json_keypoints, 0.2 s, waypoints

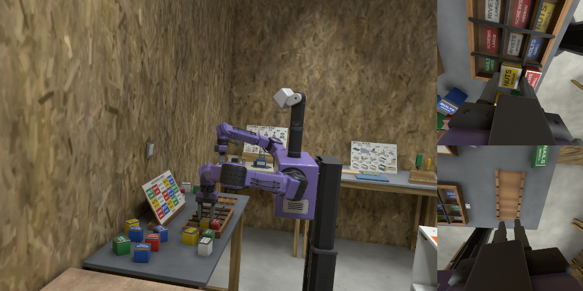R 420 -415 222, 0 0 -100, 12 -99 0, 20. L 437 96 81, 0 0 -100, -99 12 0, 46. Base. Camera 246 1720 682, 9 -98 -16, -99 -10 5
{"right": {"points": [419.5, -414.8, 341.5, 417.2, -395.0, 221.5, 422.1, -434.9, 221.6]}, "left": {"points": [437.3, 95.4, 201.3, 404.1, 99.7, 81.4, 470.1, 91.4, 81.2]}, "base": [0.0, 0.0, 0.000]}

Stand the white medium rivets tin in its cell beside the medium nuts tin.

{"right": {"points": [420.0, -414.8, 341.4, 417.7, -395.0, 221.3, 422.6, -434.9, 221.4]}, "left": {"points": [434.0, 126.0, 211.8, 395.5, 131.5, 91.9, 471.9, 120.9, 91.7]}, "base": [0.1, 0.0, 0.000]}
